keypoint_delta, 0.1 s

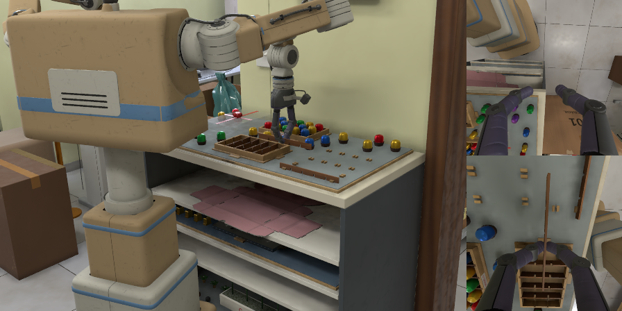R 126 475 1524, 0 100 -1, -69 -1 -72, 0, tips 0 -6 145, 0 8 146. L -408 365 1727, 0 100 0, -78 0 63, 35, tips 0 26 147, 0 -25 146. Base. Camera 550, -1 32 95, 100 4 0

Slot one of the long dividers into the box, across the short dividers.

R465499547498501501498501501t500510495i500485493 L500500500503500497496500503t500500500i500500501 B500500500
